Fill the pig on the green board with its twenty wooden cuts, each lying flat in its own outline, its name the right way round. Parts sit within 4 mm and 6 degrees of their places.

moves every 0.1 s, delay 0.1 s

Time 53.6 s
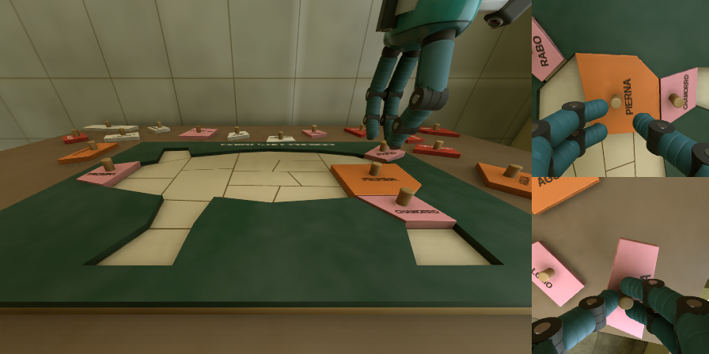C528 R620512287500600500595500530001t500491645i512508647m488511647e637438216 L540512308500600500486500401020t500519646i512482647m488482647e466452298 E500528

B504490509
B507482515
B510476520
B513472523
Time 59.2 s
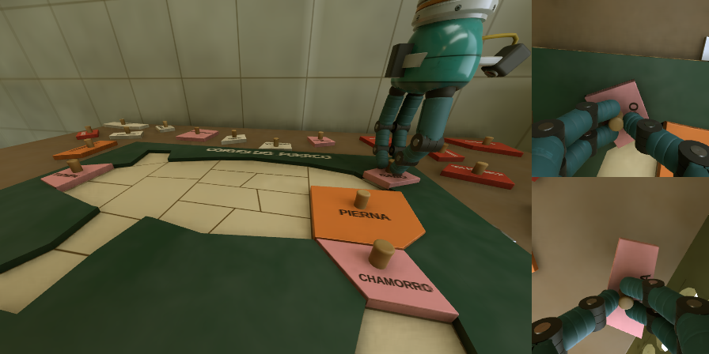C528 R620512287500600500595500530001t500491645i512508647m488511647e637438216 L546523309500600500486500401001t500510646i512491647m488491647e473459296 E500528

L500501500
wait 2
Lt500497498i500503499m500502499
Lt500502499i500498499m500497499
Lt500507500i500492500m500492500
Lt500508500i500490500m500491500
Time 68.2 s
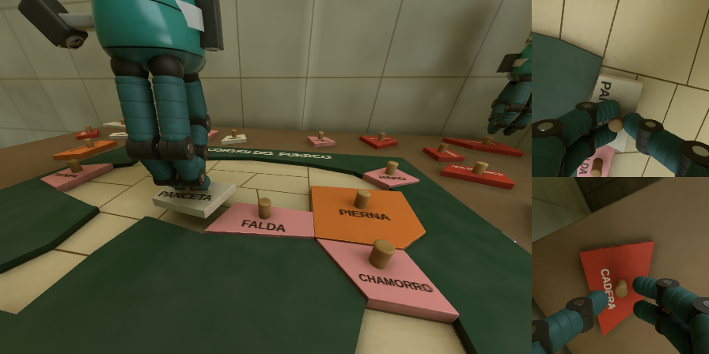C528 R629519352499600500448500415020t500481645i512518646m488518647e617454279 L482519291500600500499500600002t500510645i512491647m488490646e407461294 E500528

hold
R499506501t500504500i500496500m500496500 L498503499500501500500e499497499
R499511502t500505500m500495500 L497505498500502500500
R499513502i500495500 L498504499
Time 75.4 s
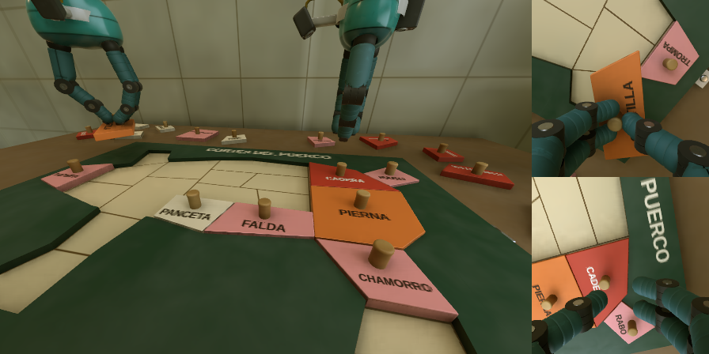C528 R529511316499600500542501591021t500480645i512518646m488518647e599447291 L442510325500600500409500458001t500509646i512491647m488490647e385452277 E500528

R507498553501538500500 L551502471500475499500
R508499556501540500500 L551502472500475499500e527498521
R508501555501540500500 L551503472499474499500e531497522
R507502550501537499500 L546504474499476499500
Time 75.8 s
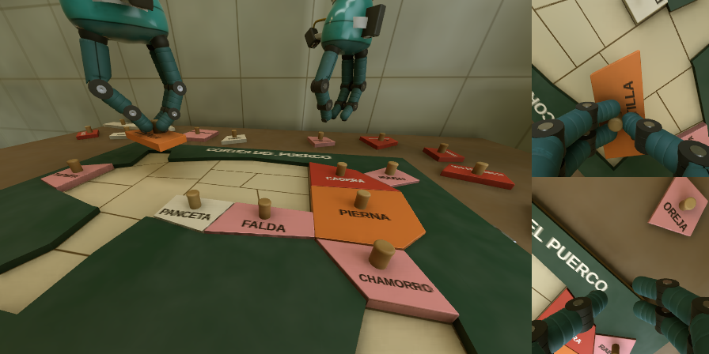C528 R532510339499600499584501554021t500480645i512518646m488518647e591448295 L465510312500600500432500427001t500509646i512492647m488490647e395452286 E500528

R506503545501532499500 L541505477500479500500
R504510536502525500500 L533509482500483500500
R503516526502519500500 L524514487500488499500
R502520517501512499500 L514518491500493499500i500502499m500503498
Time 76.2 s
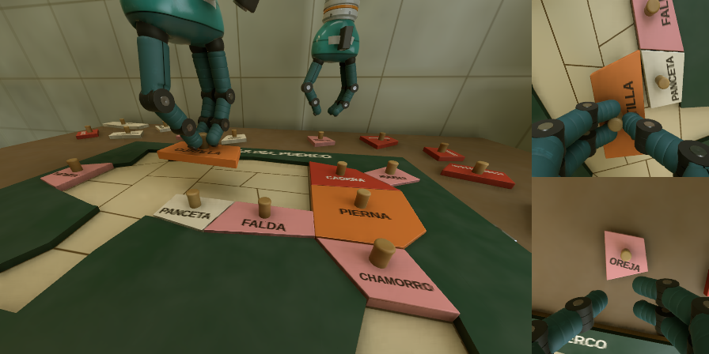C528 R534512359499600499600501508021t500480645i512518646m488518647e580451300 L483513302499600499458499409001t500509646i512492646m488490647e409452294 E500528

R501520509501506499500 L507517495500496499500
R500513503 L503510499
R500504501
L500501500
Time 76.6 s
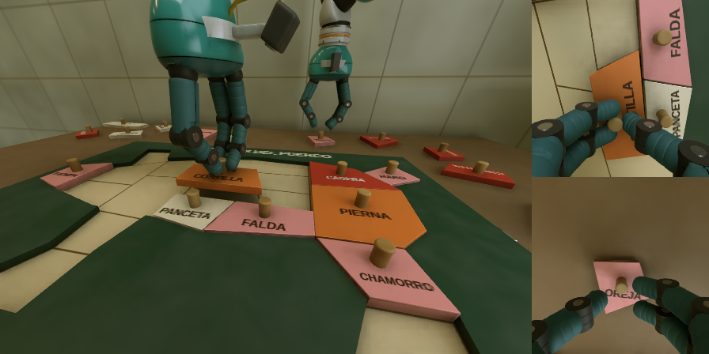C528 R535519363500600500600500495021t500480645i512518646m488518647e575456301 L487519299500600499465500406001t500509646i512491647m488490646e412456296 E500528

hold
hold
hold
R500505500t500504500i500496500m500495500 L499500499500501500500
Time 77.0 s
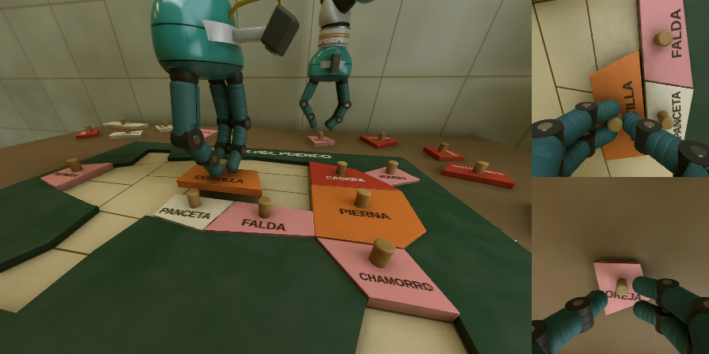C528 R535519364500600500600500496021t500480645i512518646m488518647e575456301 L487520299500600499465500406001t500509646i512491647m488490646e412456296 E500528

R499511500 L498501499
R499513499t500504500i500496500m500495500 L499502500500501500500
R500511499t500504500i500495500m500495500 L500503500
R500507500t500504500m500495500 L500506500
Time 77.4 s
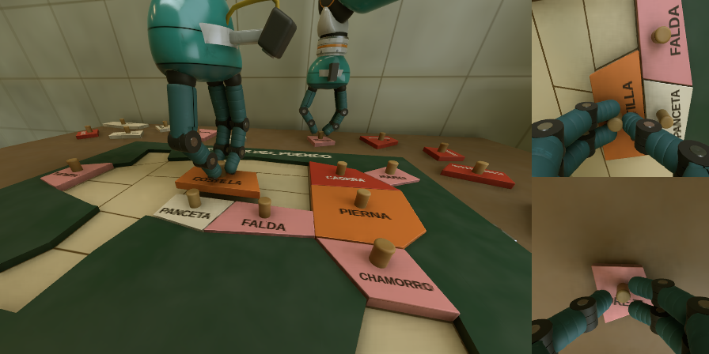C528 R535524363500600500600500496013t500484645i512515646m488514647e575458301 L486520299501600499463500407001t500509646i512491647m488490646e412457296 E500528

Rt500504500i500495500m500495500 L500508500
R499501500t500504500i500495500m500495500 L500507499
Rt500504500i500495500m500495500 L500505498
Rt500501500i500499500m500499500
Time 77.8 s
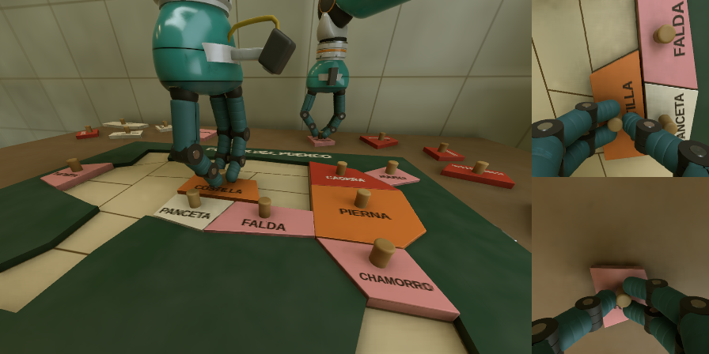C528 R535525364500600500600500496004t500488645i512510647m488509647e575459301 L486523299500600499463500407001t500509646i512491647m488490646e412458296 E500528

Rt500503498i500498498m500497498 L500501500
hold
Rt500505498i500496498m500496498
R500498500i500496499m500497499 Lt500497499m500502500
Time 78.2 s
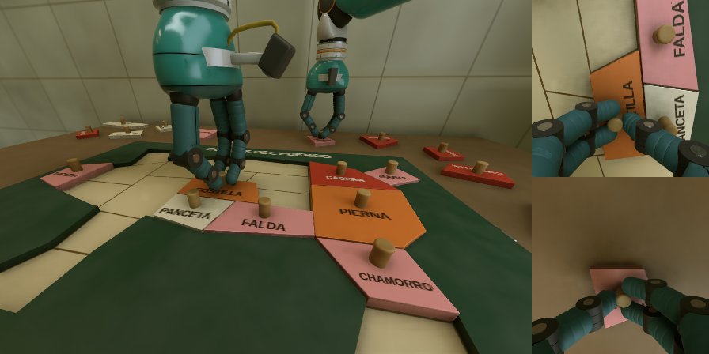C528 R535525363500600500600500496002t500489645i512510646m488508646e575459301 L486524299500600499463500407001t500509646i512492646m488490646e412459296 E500528

R500487500 Lt500499500i500501500m500501500
R501475500 Lt500501500i500499500m500499500
R500472501 Lt500502500i500498500m500498500
R500476500 Lt500504500i500496500m500496500
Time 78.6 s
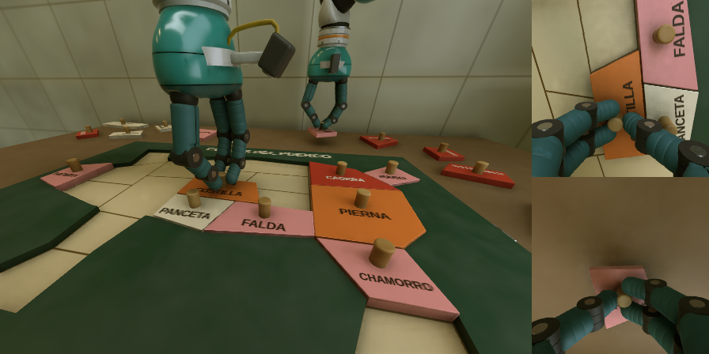C528 R535518363500600500600500496002t500490645i512509646m488508646e575456301 L486523299500600499463500407003t500510646i512491647m488489647e412459296 E500528

R500483500 Lt500505500i500495500m500495500
R501490500 L500498500t500508500i500491500m500491500
R500495500499500500500 L500487500i500494500m500495500
L500475500m500498500
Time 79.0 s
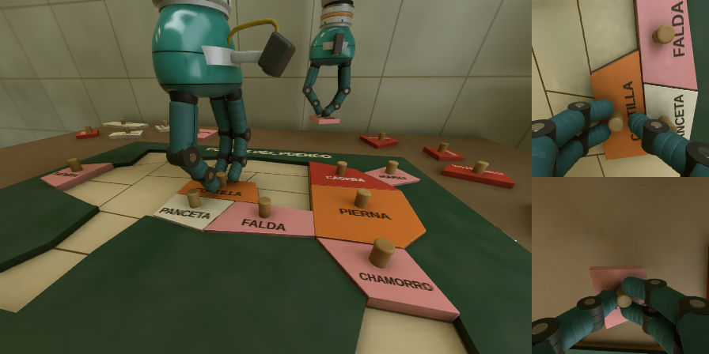C528 R535511364500600500600500496002t500490645i512509646m488508646e575452301 L486523299500600499463499407016t500517646i512485647m488483647e412459296 E500528

L500473500500500501500
L500478500e502484499
L500488500
hold
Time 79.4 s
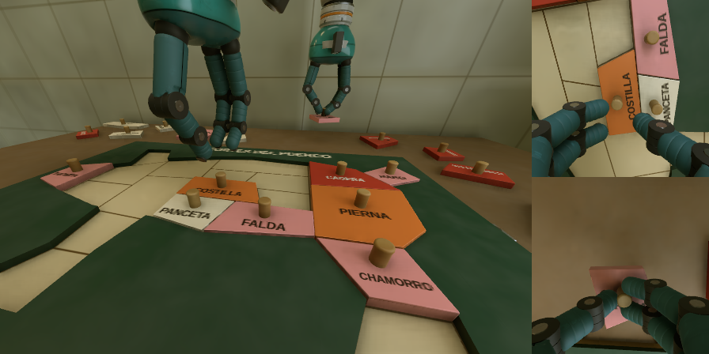C528 R535511363500600500600500496002t500490645i512509646m488508646e575452301 L486512299500600500463500407020t500519646i512482647m488482647e412452295 E500528

hold
L500500500
B500503500
B501507500
B502512500
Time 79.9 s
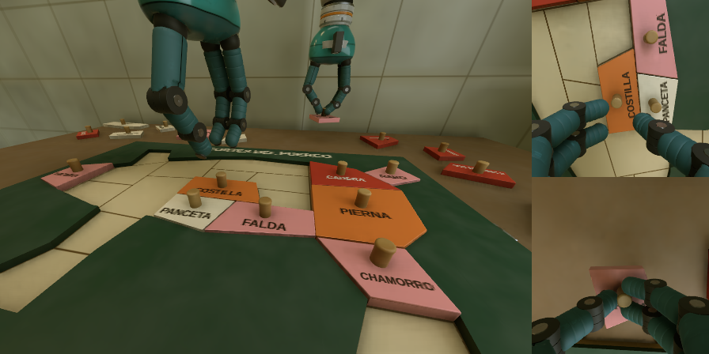C528 R535511363500600500600500496002t500490645i512509646m488508646e575452301 L486512299499600499463499407020t500519646i512482647m488482647e412451295 E500528

B503517500
B504522500
B504526500
B505529500
